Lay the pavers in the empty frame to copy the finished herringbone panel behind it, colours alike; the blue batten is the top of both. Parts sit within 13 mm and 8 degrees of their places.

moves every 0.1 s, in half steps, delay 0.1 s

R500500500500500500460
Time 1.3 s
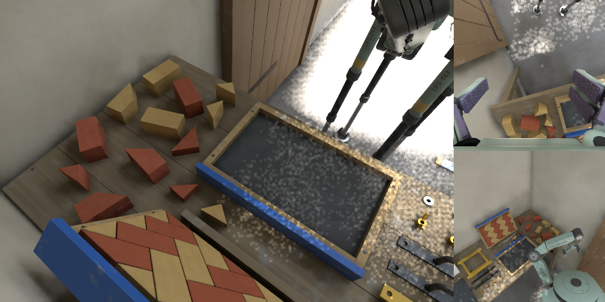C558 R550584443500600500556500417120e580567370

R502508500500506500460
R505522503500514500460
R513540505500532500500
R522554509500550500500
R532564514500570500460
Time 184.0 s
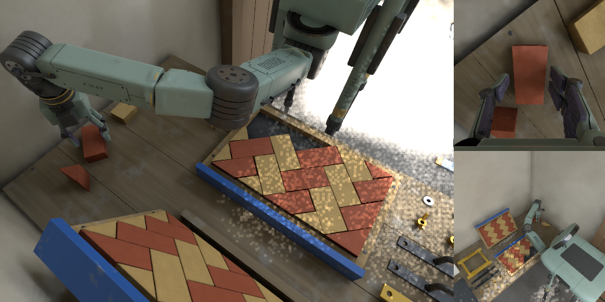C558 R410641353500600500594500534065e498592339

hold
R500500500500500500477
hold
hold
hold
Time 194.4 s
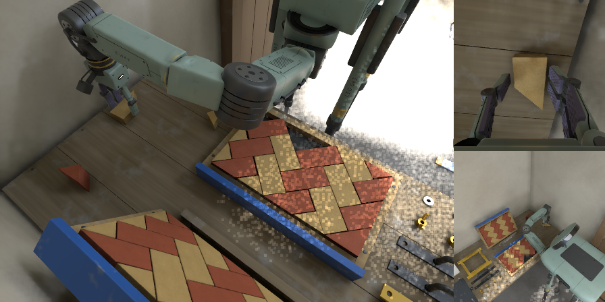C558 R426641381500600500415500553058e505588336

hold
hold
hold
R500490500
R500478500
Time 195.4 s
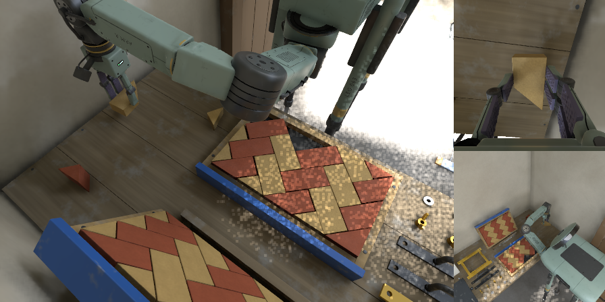C558 R433627379499600500413499549050e513582334

R613478469501482497500e595506456
R624490468501480497500e611500461
R627498468501478497500e618504466
R627500468501478497500e623508475
R628500467501478497500e630514483
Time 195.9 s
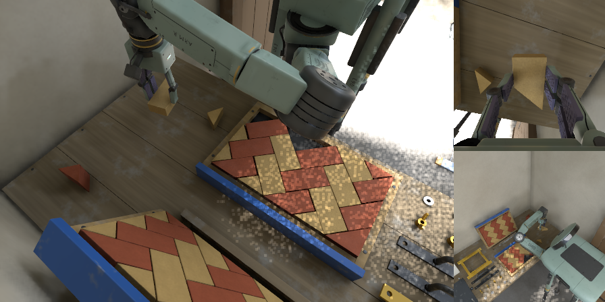C558 R464622371499600500405499532050e544584324

R626500467501480497500e636508497
R626500467501480497500e642510508
R627500468501478497500e639524514
R626500467499478498500e642528529
R626500467499480498500e653514557
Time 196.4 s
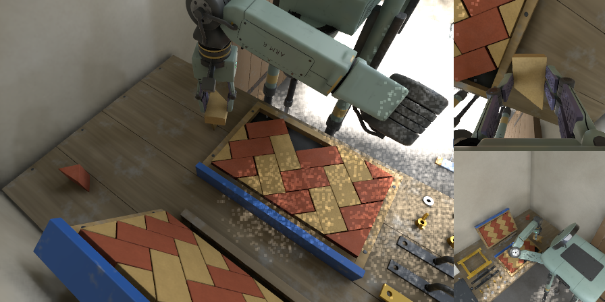C558 R498623362499600500401499513050e581589327

R628500467501478497500e662504586
R625500469501478497500e652502605
R620504470502480499500e641498630
R610512471500482500500e621502634
R594520475499484498500e590502624
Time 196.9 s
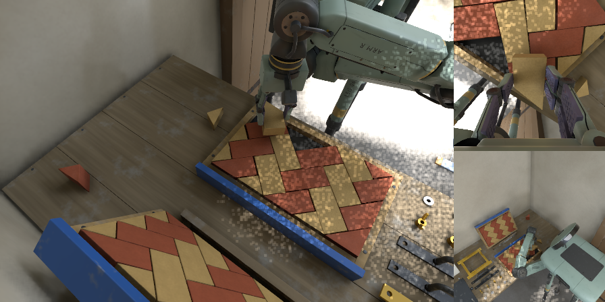C558 R531623353499600500400499494050e621591357

R565520482499488498500e556504588
R542514488e528512546
R522508495500498500500
hold
hold
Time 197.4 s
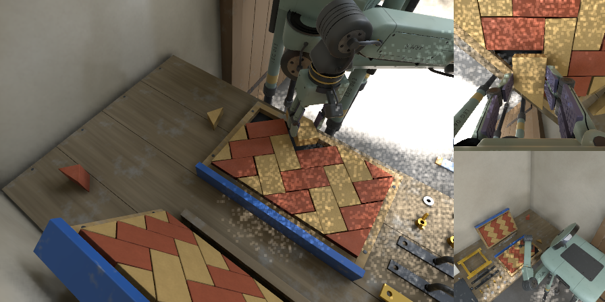C558 R545627350500600500401499487050e629593369

hold
R499502498
R499508498500498500500e502494508
R500510500e502490512
R501510502e501490513
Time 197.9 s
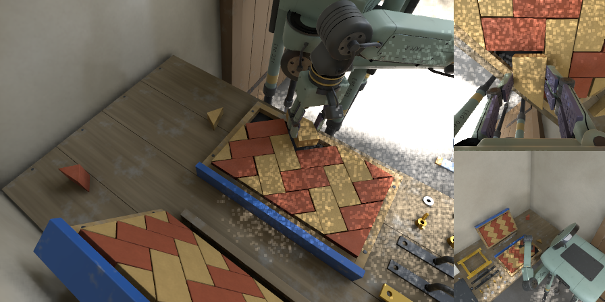C558 R544629350500600500401500486050e629592371

R500508500e501492511
R499510498e501492511
R499510498e500492509
R499508498e500496504
R499504498e498498501
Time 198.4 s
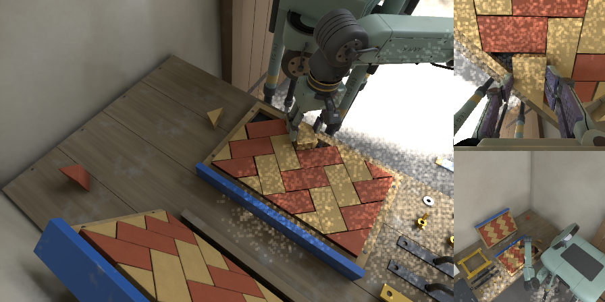C558 R544632350500600500401500486050e630591373

R499506498
R499508498
R500510500
R500510500
R500510500
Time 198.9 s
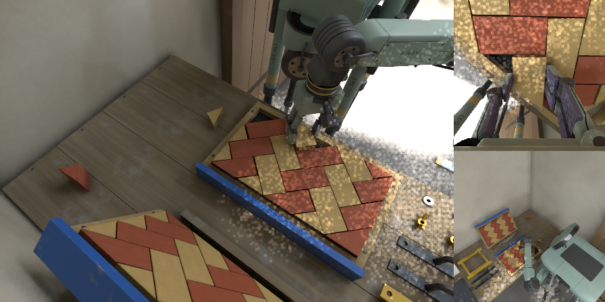C558 R544634349500600500401500486050e630591373

R500506500
hold
hold
R500500500500500500510
R500500500500500500508
